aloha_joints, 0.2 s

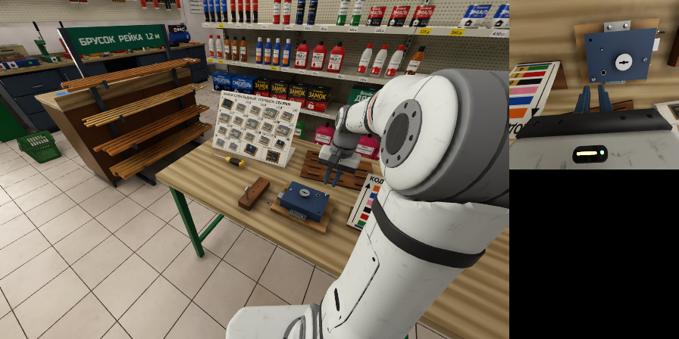R joints 17 5 112 0 62 -165, 463 -122 128, 0 -1 -100, 53 85 0, 15. Torso joints 342. Base. Camera 9 148 563, 77 -2 -64, -3 -100 0
[0.292, 0.089, 1.956, -0.005, 1.090, -2.874, 0.13, 0.342, 0.000, 0.000, 0.000]

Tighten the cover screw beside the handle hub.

[0.295, 0.100, 1.981, -0.005, 1.054, -2.886, 0.13, 0.342, 0.000, 0.000, 0.000]
